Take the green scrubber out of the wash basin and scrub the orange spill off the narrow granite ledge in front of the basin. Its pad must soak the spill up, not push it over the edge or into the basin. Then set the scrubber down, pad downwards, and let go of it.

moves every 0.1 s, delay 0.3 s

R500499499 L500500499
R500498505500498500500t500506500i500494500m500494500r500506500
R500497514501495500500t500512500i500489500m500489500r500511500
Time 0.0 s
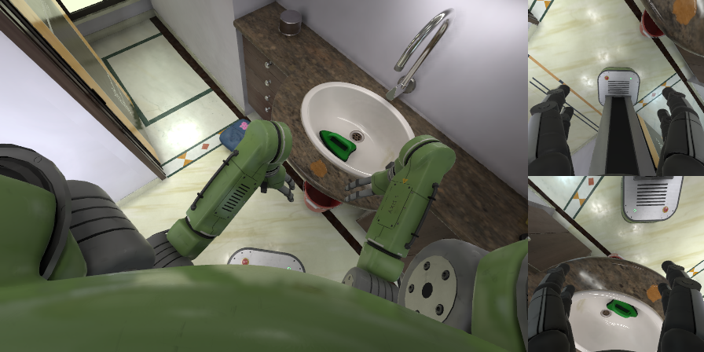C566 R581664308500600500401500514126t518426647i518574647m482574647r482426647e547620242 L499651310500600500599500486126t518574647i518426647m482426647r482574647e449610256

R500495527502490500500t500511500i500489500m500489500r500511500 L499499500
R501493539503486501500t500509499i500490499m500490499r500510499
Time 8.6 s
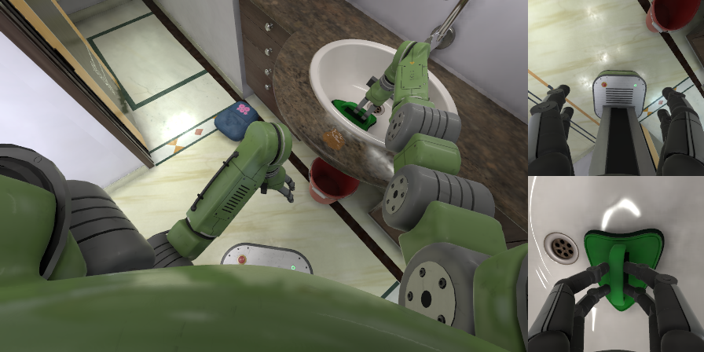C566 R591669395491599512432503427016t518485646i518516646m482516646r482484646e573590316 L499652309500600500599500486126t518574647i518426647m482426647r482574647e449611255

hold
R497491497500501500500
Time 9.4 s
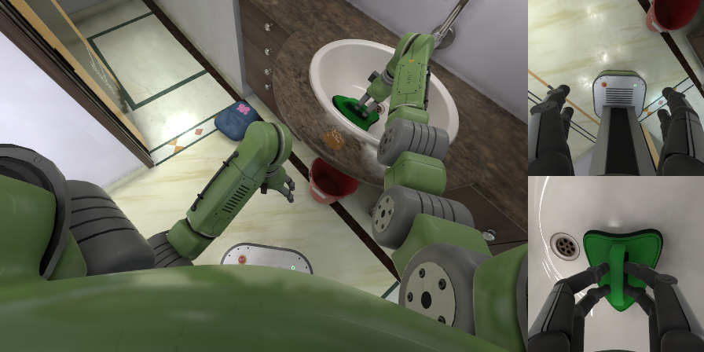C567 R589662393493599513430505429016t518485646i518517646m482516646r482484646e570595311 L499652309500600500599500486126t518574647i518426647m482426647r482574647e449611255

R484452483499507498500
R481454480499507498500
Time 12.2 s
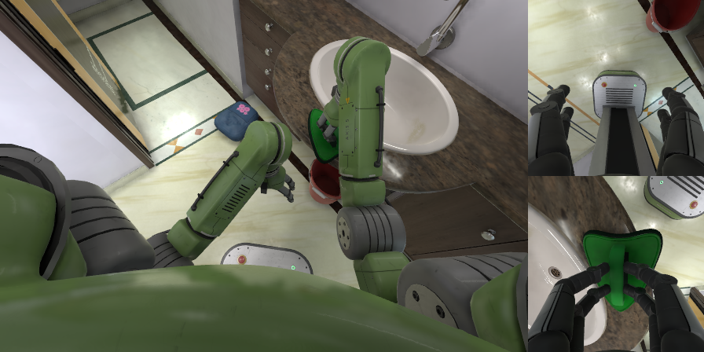C566 R549633348512598512409516463016t518485646i518517646m482516646r482485646e546605272 L499652310500600500599500486126t518574647i518426647m482426647r482574647e449611256

hold
R502502497
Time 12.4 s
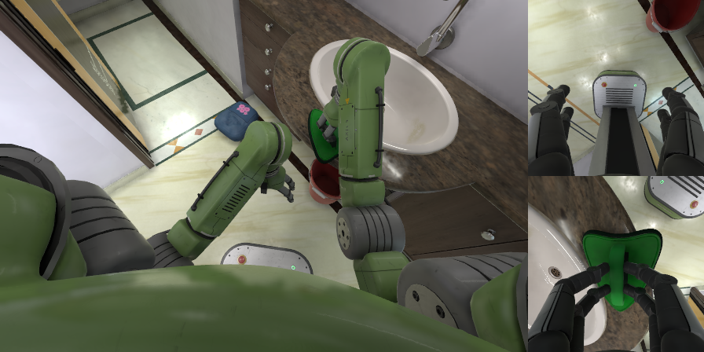C566 R549633349512598512409516463016t518485646i518517646m482516646r482485646e546606272 L499652310500600500599500486126t518574647i518426647m482426647r482574647e449611256

R503502495
R506502493
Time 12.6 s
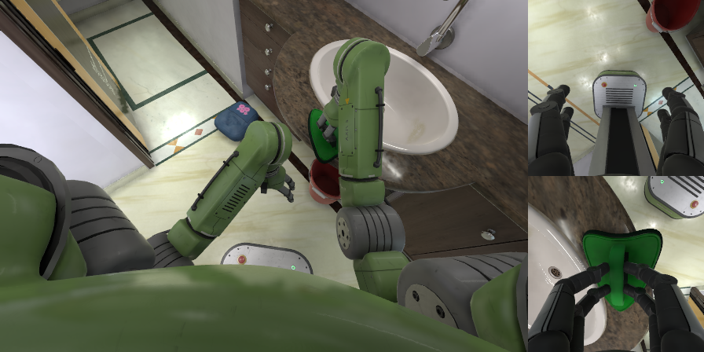C566 R549634349512598512409516463016t518485646i518517646m482516646r482485646e546606272 L499652310500600500599500486126t518574647i518426647m482426647r482574647e449611256

R508502490
R510502489
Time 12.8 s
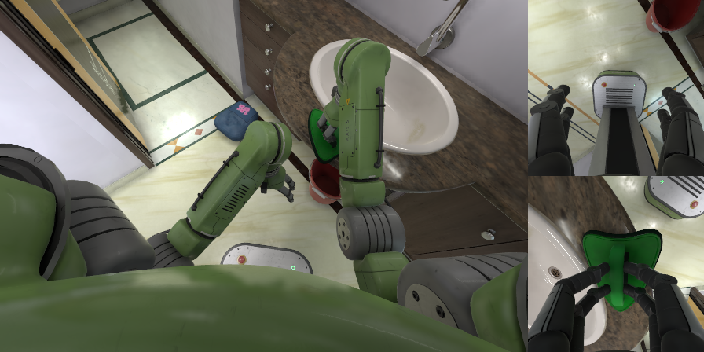C566 R550633348512598512409516462016t518485646i518517646m482516646r482485646e547606272 L499652310500600500599500486126t518574647i518426647m482426647r482574647e449611256

R508502491
R498502502
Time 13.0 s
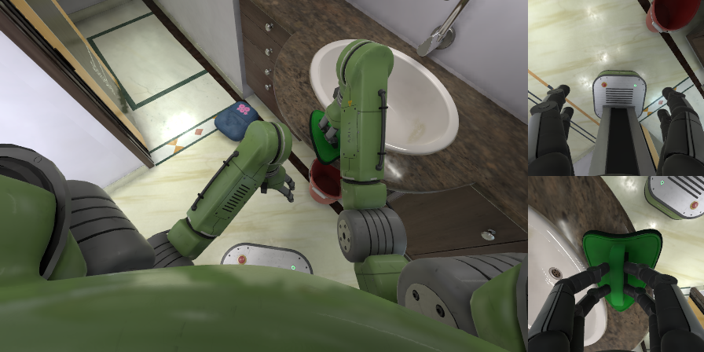C566 R551633347512598513409516462016t518485646i518517646m482516646r482485646e547606270 L499652310500600500599500486126t518574647i518426647m482426647r482574647e450611256

R487502514
R480502520
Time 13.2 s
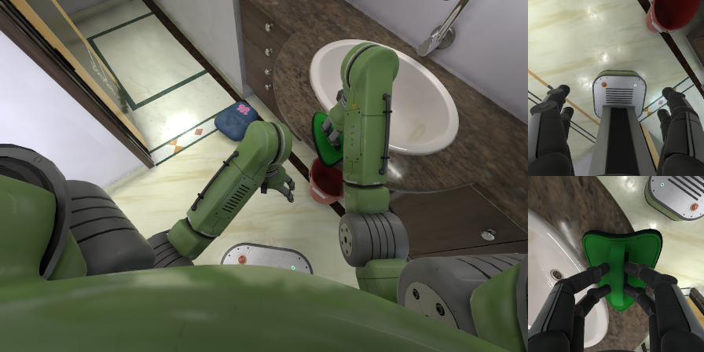C566 R552633345512598513409516462016t518485646i518517646m482516646r482485646e547606269 L499652310500600500599500486126t518574647i518426647m482426647r482574647e449611256

R482502519
R495502504
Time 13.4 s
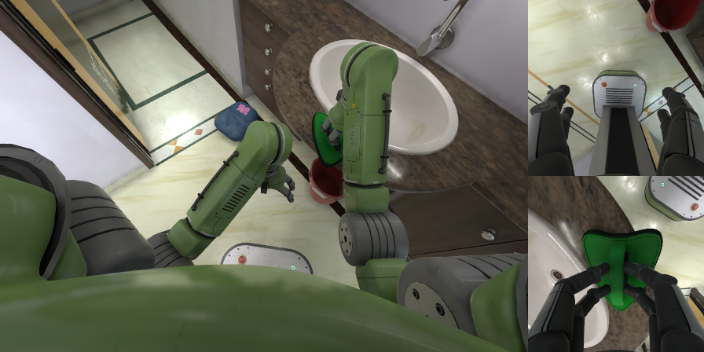C566 R551633347512598512409516463016t519485646i518517646m482516646r482485646e547606269 L499652310500600500599500486126t518574647i518426647m482426647r482574647e449611256

R510502487
R519502478t500518492m500471484r500527487
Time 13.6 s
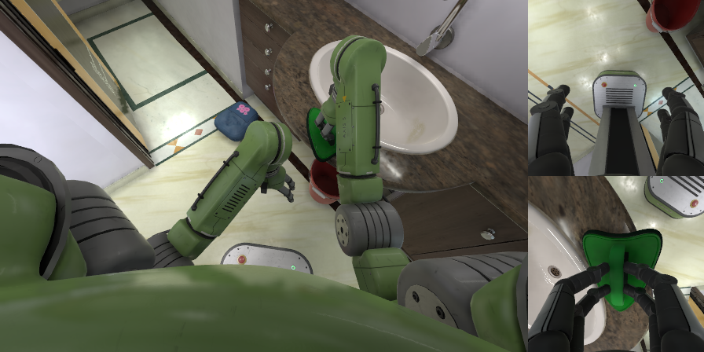C566 R547633351513598512409516463016t519485646i518517646m482516646r482485646e546606274 L499652310500600500599500486126t518574647i518426647m482426647r482574647e449611256

R519502478
R505502493
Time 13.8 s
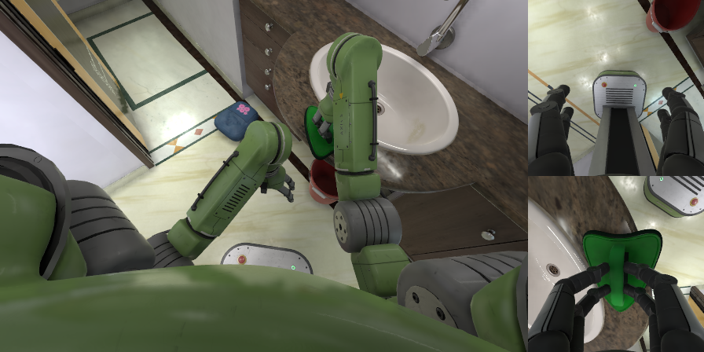C566 R547633351513598512409516462016t518485646i518517646m482516646r482485646e546605274 L499652310500600500599500486126t518574647i518426647m482426647r482574647e450611255

R490502511
R481502520
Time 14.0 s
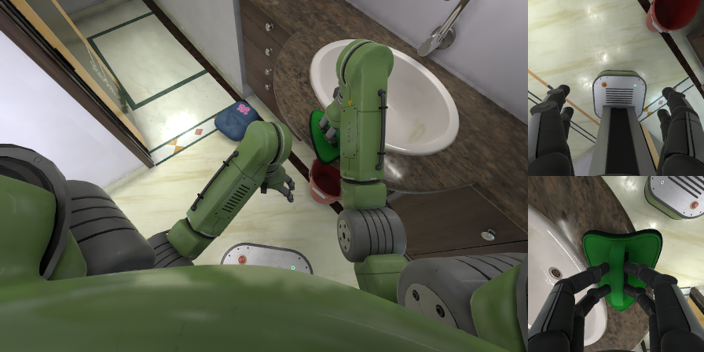C566 R551633346512598513409516462016t518485646i518517646m482516646r482485646e547606270 L499652310500600500599500486126t518574647i518426647m482426647r482574647e449611256

R482502519
R495502504
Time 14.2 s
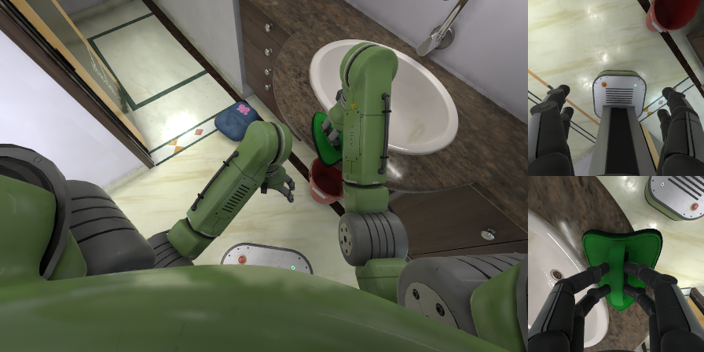C566 R551633347512598513409516463016t519485646i518517646m482516646r482485646e547606270 L499652310500600500599500486126t518574647i518426647m482426647r482574647e449611256

R510502487
R519502478
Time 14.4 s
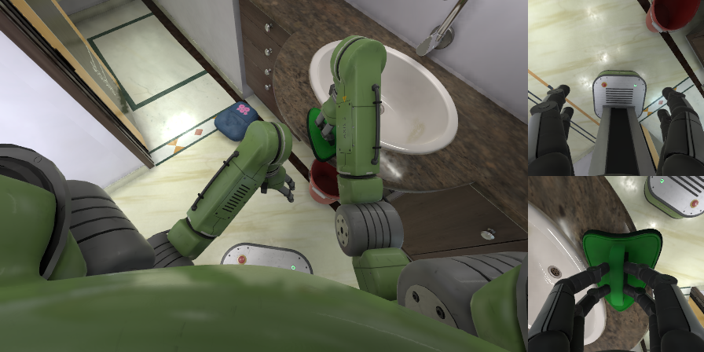C566 R548633350513598512409516463016t519485646i518517646m482516646r482484646e546606274 L499652310500600500599500486126t518574647i518426647m482426647r482574647e449611256

R519502478
R505502494
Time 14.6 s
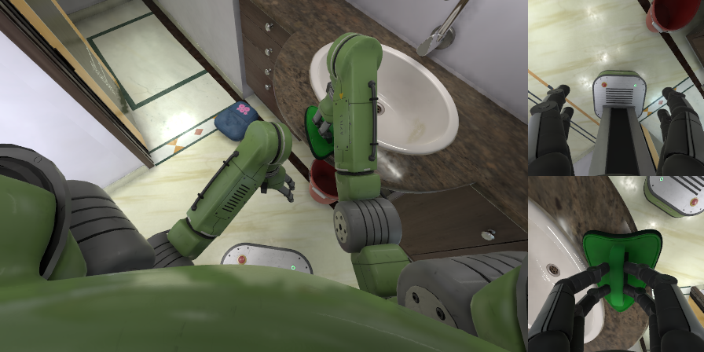C566 R547633351513598512409516462016t519485646i518517646m482516646r482485646e546605275 L499652310500600500599500486126t518574647i518426647m482426647r482574647e449611256

R490502511
R481502520
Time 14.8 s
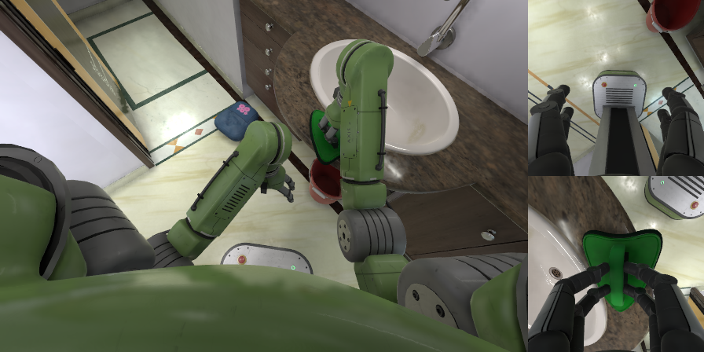C566 R550633347512598513409516462016t518485646i518517646m482516646r482485646e547606270 L499652310500600500599500486126t518574647i518426647m482426647r482574647e450611255

R481502519
R494502504
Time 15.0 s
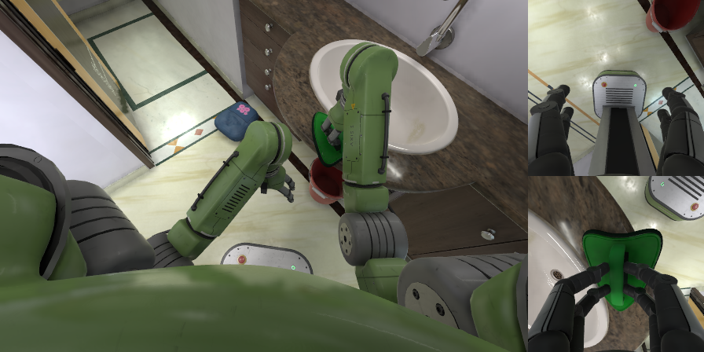C566 R551633347512598513409516463016t519485646i518517646m482516646r482485646e547606270 L499652310500600500599500486126t518574647i518426647m482426647r482574647e449611257

R510502487
R519502478
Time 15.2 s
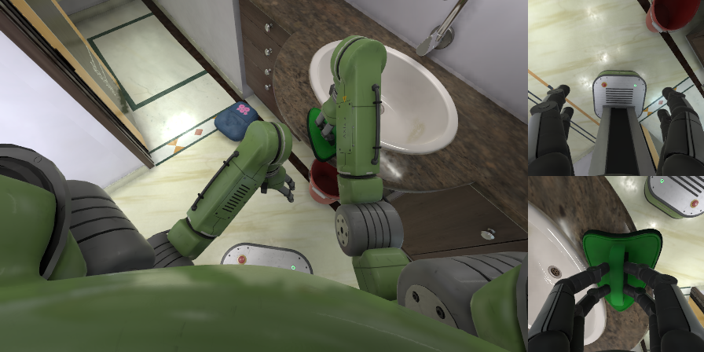C566 R547633351513598512409516462016t519485646i518517646m482516646r482484646e546606274 L499652310500600500599500486126t518574647i518426647m482426647r482574647e449611256

R519502478
R508502490
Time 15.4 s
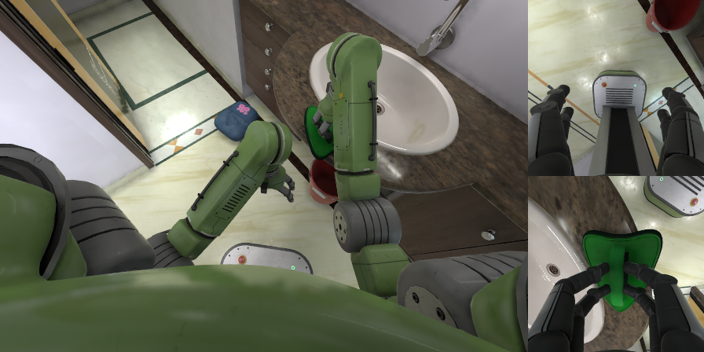C566 R547633350513598512409516462016t518485646i518517646m482516646r482485646e546605274 L499652310500600500599500486126t518574647i518426647m482426647r482574647e450611255

R496502504
R494502507
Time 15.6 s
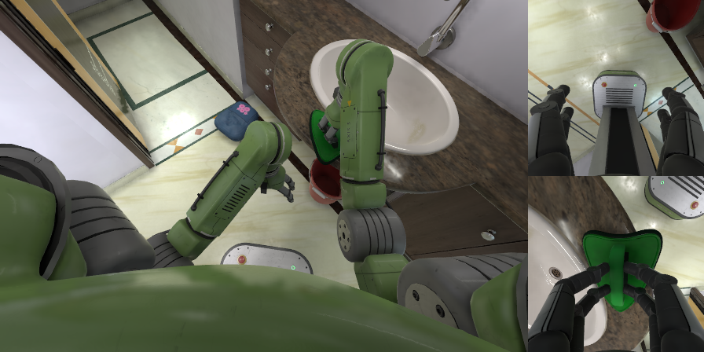C566 R551633346512598513409516462016t518485646i518517646m482516646r482485646e547606271 L499652310500600500599500486126t518574647i518426647m482426647r482574647e449611256

R496502503 L499500501
hold
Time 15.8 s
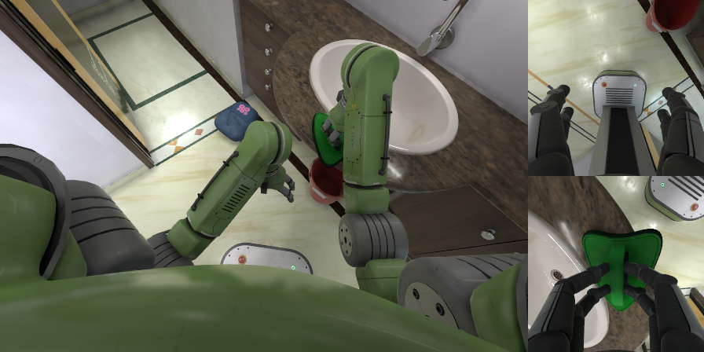C566 R552633345512598513409516463016t518485646i518517646m482516646r482485646e547607269 L499652310500600500599500486126t518574647i518426647m482426647r482574647e449611256

R499502499
R500500499
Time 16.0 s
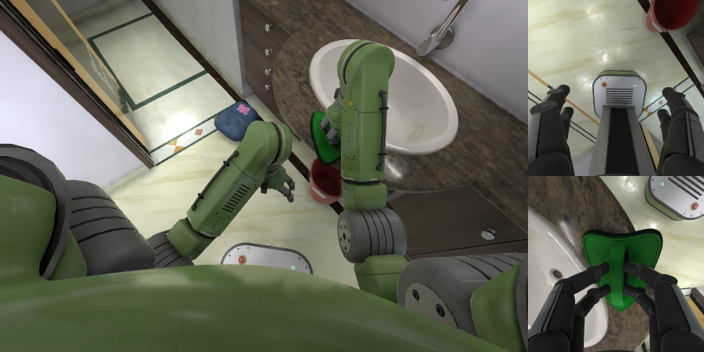C566 R551633347513598512409516462016t519485646i518517646m482516646r482485646e547606270 L499652310500600500599500486126t518574647i518426647m482426647r482574647e449611256

R503493499
R509483498500501501500
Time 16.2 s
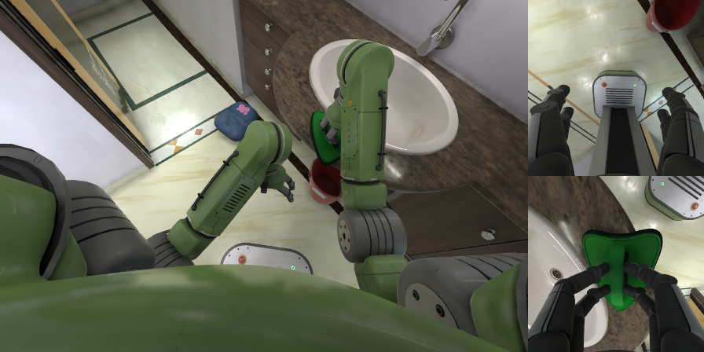C566 R551633347513598512409516462016t519485646i518517646m482516646r482484646e547606270 L499652310500600500599500486126t518574647i518426647m482426647r482574647e449611256

R523476497501504500500
R537476495501506500500
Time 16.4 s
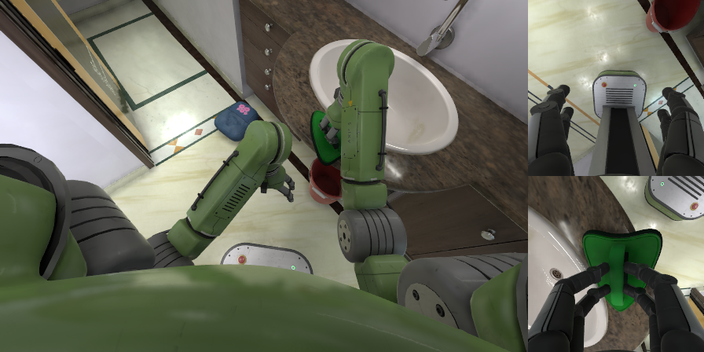C566 R551633347513598512409516462016t519485646i518517646m482516646r482485646e547606270 L499652310500600500599500486126t518574647i518426647m482426647r482574647e449611256

R548484494500508500500
R552493493500510500500
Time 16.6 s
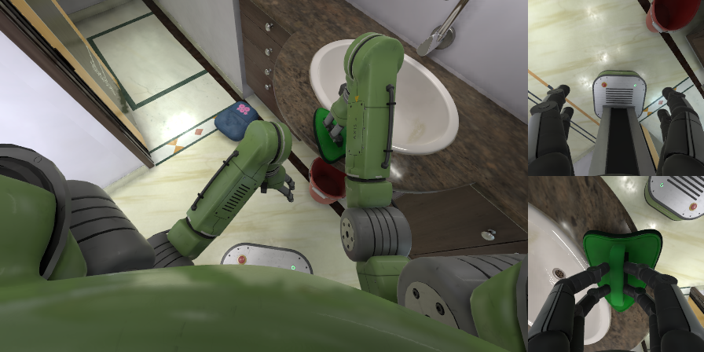C566 R554629346512599512408516464016t519485646i518517646m482516646r482485646e547603270 L499652310500600500599500486126t518574647i518426647m482426647r482574647e449611256

R553498493500511499500
R553498494500511499500
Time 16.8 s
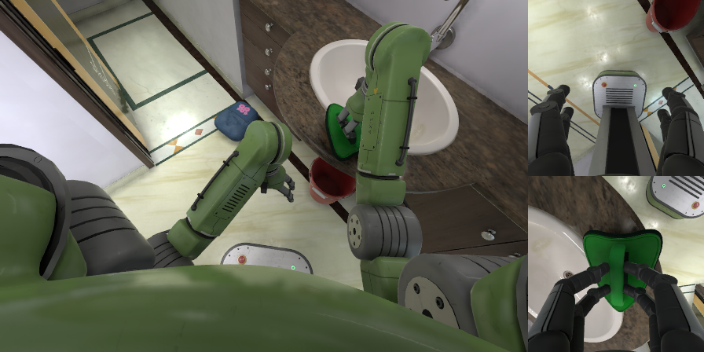C566 R563624346513598512406516468016t519485646i518517646m482516646r482485646e550600270 L499652310500600500599500486126t518574647i518426647m482426647r482574647e449611256

R554498494500510499500
R554498494500510499500
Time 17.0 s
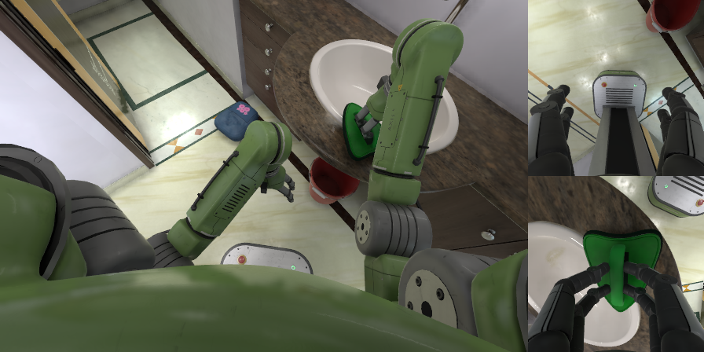C566 R574624344513599511404515476016t519485646i518517646m482516646r482485646e553598271 L499652310500600500599500486126t518574647i518426647m482426647r482574647e449611256

R554499493500511499500
R553498493500511499500
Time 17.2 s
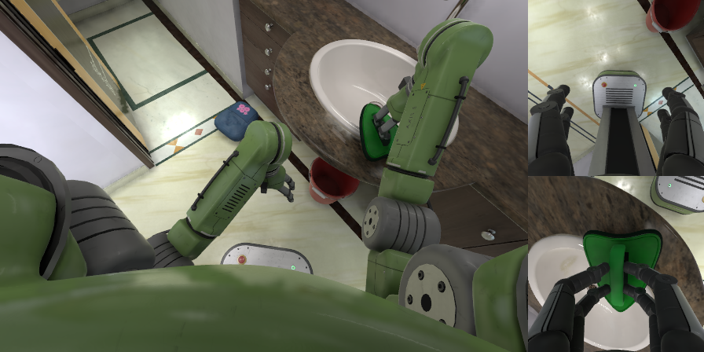C566 R586623343514599509403515484016t519485646i518517646m482516646r482485646e556598272 L499652310500600500599500486126t518574647i518426647m482426647r482574647e449611256

R553498494500511499500
R553498494500511499500
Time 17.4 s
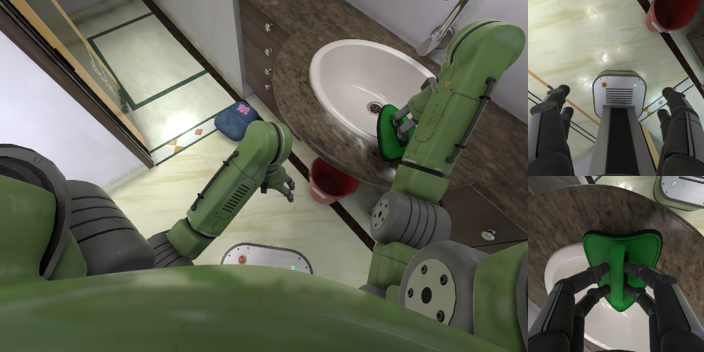C566 R598623342515599508402516491016t519485646i518517646m482516646r482485646e561598274 L499652310500600500599500486126t518574647i518426647m482426647r482574647e449611256

R554498494500510499500
R553498494500510499500
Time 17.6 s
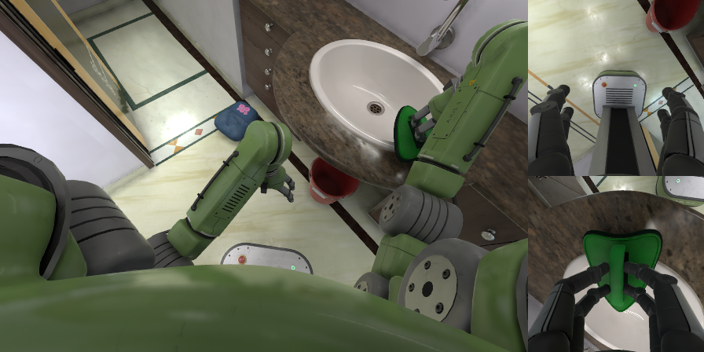C566 R610623340515599506401515499016t519485646i518517646m482516646r482485646e565597276 L499652310500600500599500486126t518574647i518426647m482426647r482574647e449611256

R553498494501511499500
R552499494501511499500
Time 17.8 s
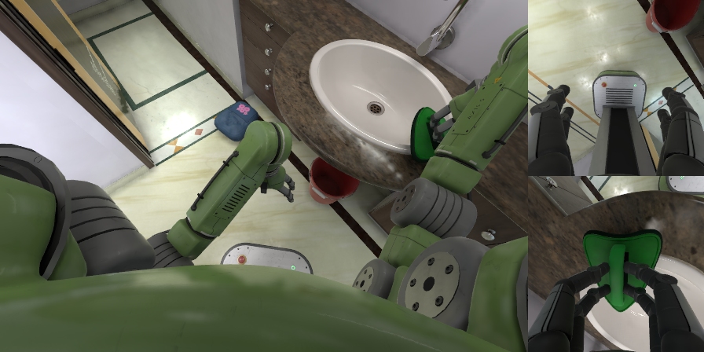C566 R621623339516599505401515507016t519485646i518517646m482516646r482485646e571596279 L499652310500600500599500486126t518574647i518426647m482426647r482574647e449611256

R550503494500510499500
R545508495500508498500
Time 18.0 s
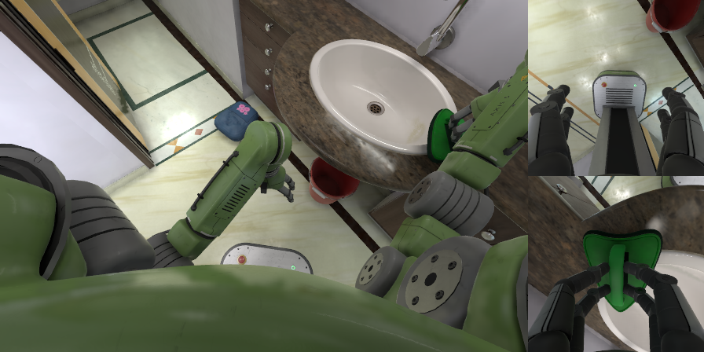C566 R633623338516599503402515514016t519485646i518517646m482516646r482485646e578595281 L499652310500600500599500486126t518574647i518426647m482426647r482574647e449611256

R533515496501506498500
R520520497
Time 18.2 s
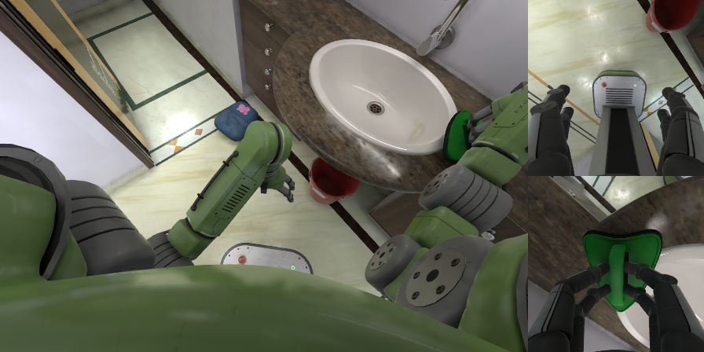C566 R644623337516599502404515522016t519485646i518517646m482516646r482485646e585594284 L499652310500600500599500486126t518574647i518426647m482426647r482574647e449611256

R510519499501501499500
R503513500
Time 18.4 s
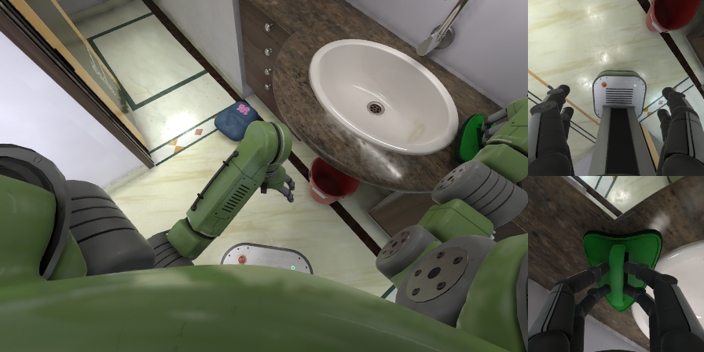C566 R654626336517599501405516528016t519485646i518517646m482516646r482485646e591593285 L499652310500600500599500486126t518574647i518426647m482426647r482574647e449611256

R500506500
hold
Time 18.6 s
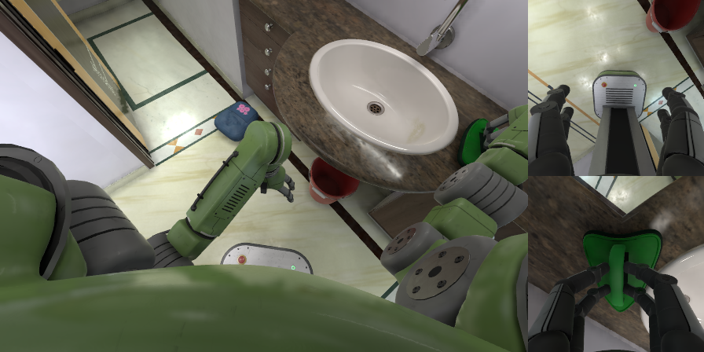C566 R658631335517599501406516529016t519485646i518517646m482516646r482485646e593595285 L499652310500600500599500486126t518574647i518426647m482426647r482574647e448611256

hold
hold
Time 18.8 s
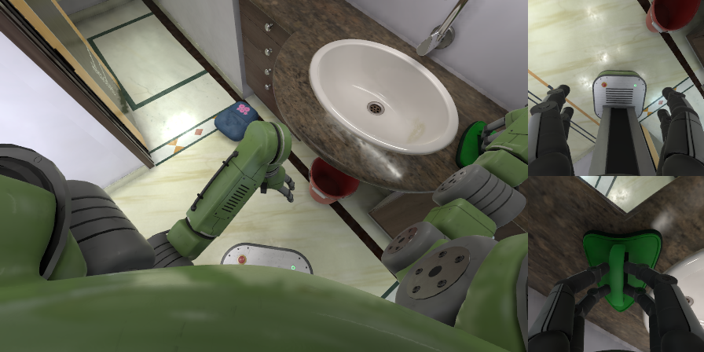C566 R658633335517599501406516530016t519485646i518517646m482516646r482485646e594597285 L499652310500600500599500486126t518574647i518426647m482426647r482574647e449611256

Rt500509497i500485494m500484494r500514495
R499499499t500499500i500499500m500499500r500501500
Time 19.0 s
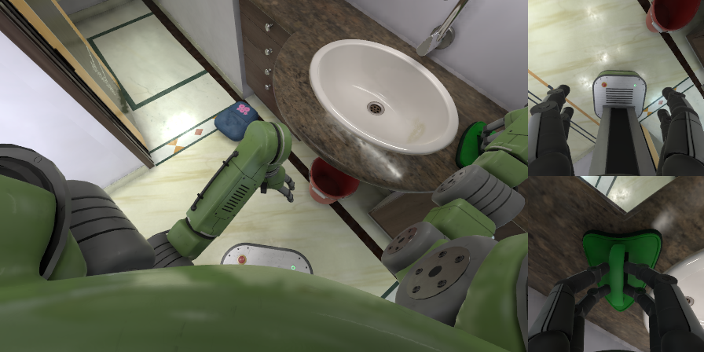C566 R659633335517598501406516530016t519485646i518517646m482516646r482485646e594597285 L499652310500600500599500486126t518574647i518426647m482426647r482574647e449611256

Ri500501500m500501500r500499500
Rt500499500i500501500m500501500r500499500
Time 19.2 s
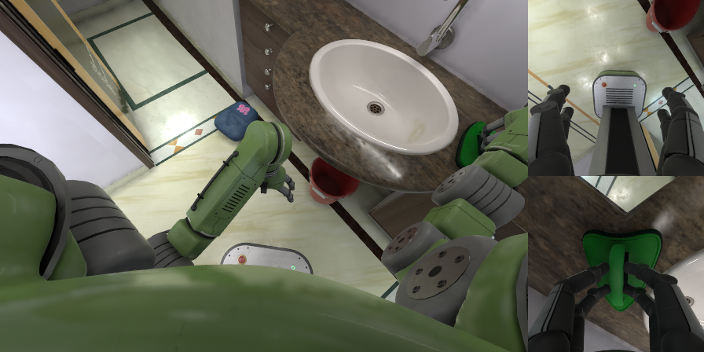C566 R659633335517598501406516530016t519485646i518517646m482516646r482485646e594597285 L499652310500600500599500486126t518574647i518426647m482426647r482574647e449611256

Rt500498500i500501500m500501500r500499500
R499498499t500498500i500502500m500502500r500498500
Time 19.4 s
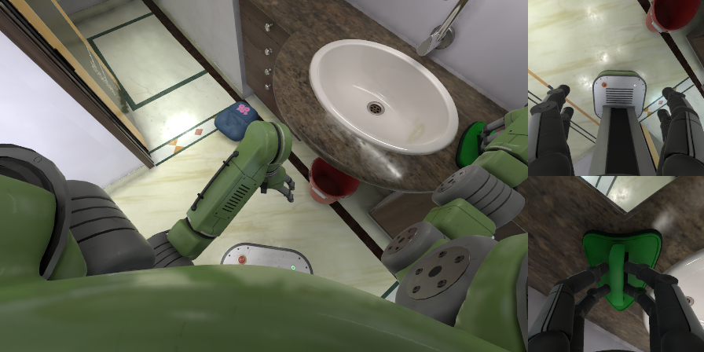C566 R659633335517598501406516530019t519483646i518518646m482518647r482483646e594597285 L499652310500600500599500486126t518574647i518426647m482426647r482574647e449611256

R497491499t500491500i500509500m500509500r500490500
R496482499t500486500i500514500m500514500r500485500
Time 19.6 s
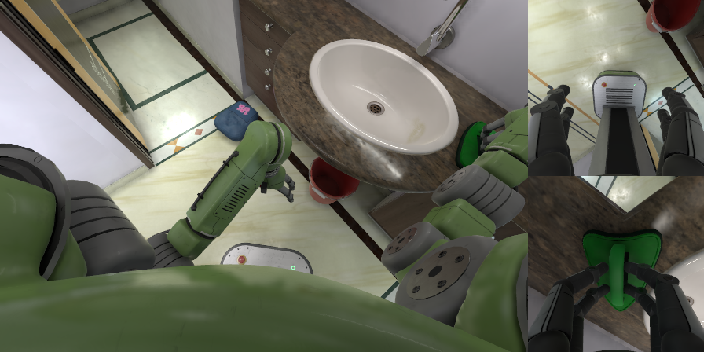C566 R659633335517598501406516530020t519483646i518519646m482519647r482482646e594597285 L499652310500600500599500486126t518574647i518426647m482426647r482574647e449611256

R493469497t500485500i500515500m500515500r500485500
R490460494i500510500r500490500
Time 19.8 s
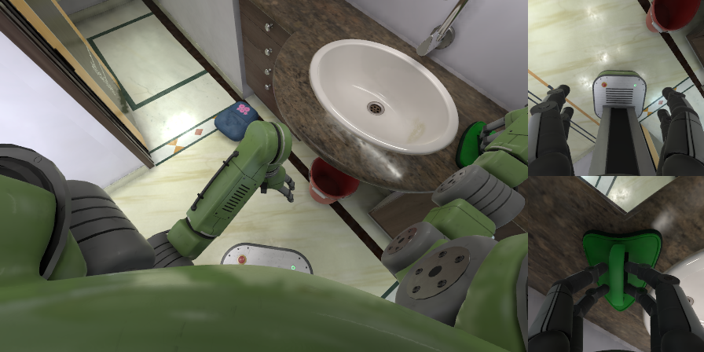C566 R658633335517598501406516529023t519481646i518520646m482520647r482481646e594597285 L499652310500600500599500486126t518574647i518426647m482426647r482574647e449611256

R489459492
R490465490
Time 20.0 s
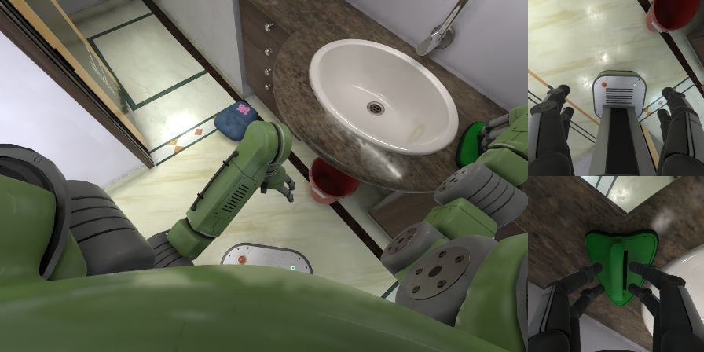C566 R657629335517598501406516529041t519471646i518529647m482528647r482472646e594596285 L499652310500600500599500486126t518574647i518426647m482426647r482574647e449611256

R492473490
R494482493
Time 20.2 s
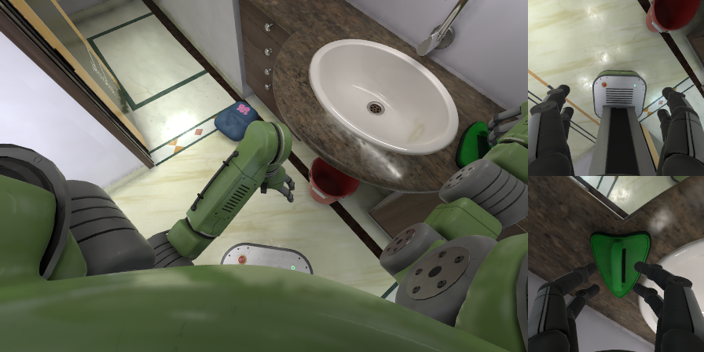C566 R656620334518598502406517530054t519465646i518535647m482535647r482466646e593592285 L499652310500600500599500486126t518574647i518426647m482426647r482574647e449611256

R496491496
hold
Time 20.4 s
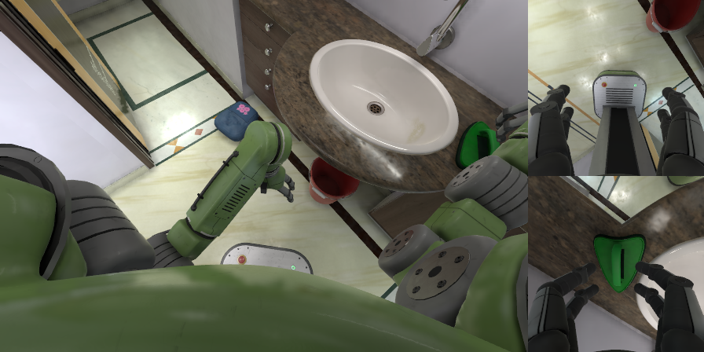C566 R654613332518598502406517529055t519465646i518536647m482536647r482465646e592587284 L499652310500600500599500486126t518574647i518426647m482426647r482574647e449611256

hold
hold
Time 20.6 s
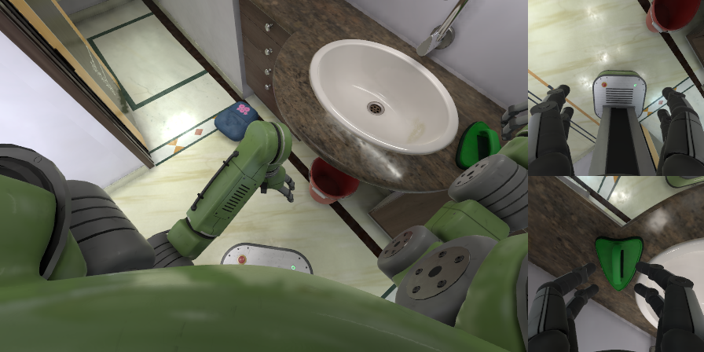C566 R653610331518598502406516530055t519465646i518536647m482536647r482465646e592584283 L499652310500600500599500486126t518574647i518426647m482426647r482574647e449611256

hold
hold
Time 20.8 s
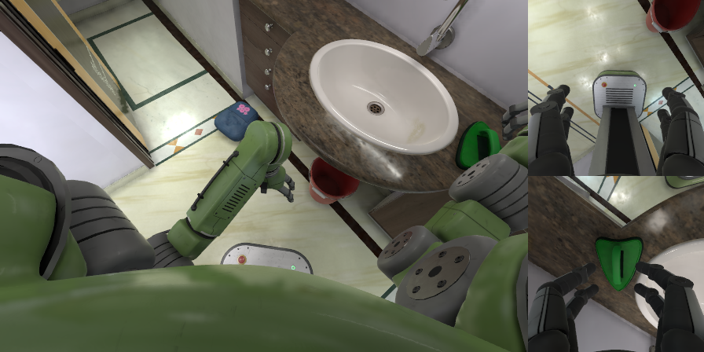C566 R653610331517598501406516530055t519465646i518536647m482536647r482465646e591583283 L499652310500600500599500486126t518574647i518426647m482426647r482574647e449611256

hold
hold
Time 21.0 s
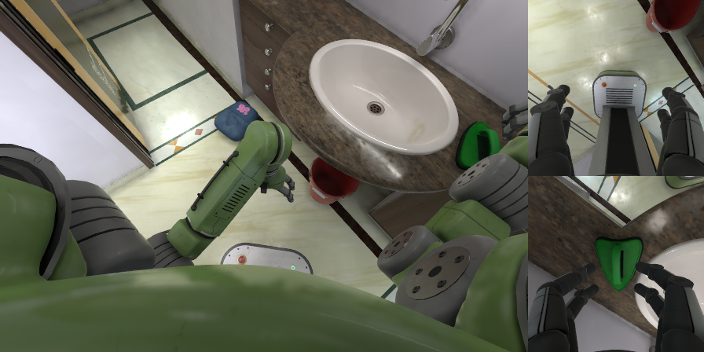C566 R653610331517598501406516530055t519465646i518536647m482536647r482465646e591583283 L499652310500600500599500486126t518574647i518426647m482426647r482574647e449611256

hold
hold
